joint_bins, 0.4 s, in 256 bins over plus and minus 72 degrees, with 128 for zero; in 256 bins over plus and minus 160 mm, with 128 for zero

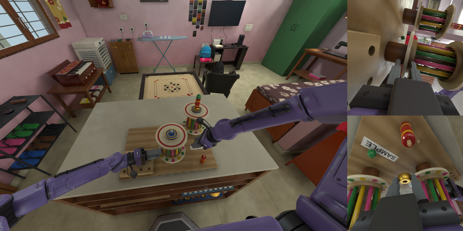R joints 152 28 8 131 -18 -7 139, 448 -175 124, 32 39 -87, -78 63 0, 31. L joints 56 56 87 107 9 -31 -29, 441 25 80, 16 -98 -14, 2 -14 99, 24. Torso joints 782. Base. Camera 131 -12 661, 71 -10 -70, -14 -99 0

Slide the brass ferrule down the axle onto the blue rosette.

151 135 134 132 132 100 140 0 128 128 128 128 128 128 128 64 128 128 128 128
